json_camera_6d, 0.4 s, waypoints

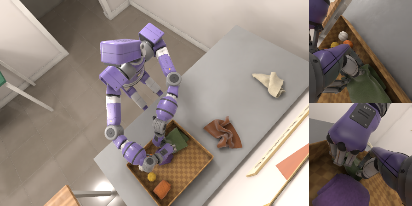R 111 301 1248, 47 20 86, 61 -78 -15, 2, tips 16 37 124, 21 55 126, 4 53 127, -13 47 122. L 58 254 1281, 53 27 80, 62 -78 -14, 4, tips 12 -33 124, 22 -52 126, 5 -51 127, -12 -48 122. Base. Camera 1311, -19 -41 -89
{"right": {"position": [0.111, 0.301, 1.248], "rotation": [-0.646, -0.592, 0.483, 0.605, -0.782, -0.148], "gripper": 0.002, "thumb": [0.016, 0.037, 0.124], "index": [0.021, 0.055, 0.126], "middle": [0.004, 0.053, 0.127], "ring": [-0.013, 0.047, 0.122]}, "left": {"position": [0.058, 0.254, 1.281], "rotation": [-0.586, -0.568, 0.578, 0.615, -0.776, -0.138], "gripper": 0.004, "thumb": [0.012, -0.033, 0.124], "index": [0.022, -0.052, 0.126], "middle": [0.005, -0.051, 0.127], "ring": [-0.012, -0.048, 0.122]}, "base": [0.000, 0.000, 0.000]}

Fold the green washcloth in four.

{"right": {"position": [0.120, 0.269, 1.218], "rotation": [-0.652, -0.586, 0.481, 0.600, -0.787, -0.145], "gripper": 0.000, "thumb": [0.017, 0.054, 0.118], "index": [0.020, 0.044, 0.121], "middle": [0.004, 0.046, 0.123], "ring": [-0.013, 0.047, 0.122]}, "left": {"position": [0.067, 0.223, 1.250], "rotation": [-0.584, -0.568, 0.580, 0.610, -0.779, -0.148], "gripper": 0.000, "thumb": [0.016, -0.052, 0.118], "index": [0.020, -0.042, 0.121], "middle": [0.005, -0.043, 0.122], "ring": [-0.012, -0.047, 0.121]}, "base": [0.000, 0.000, 0.000]}
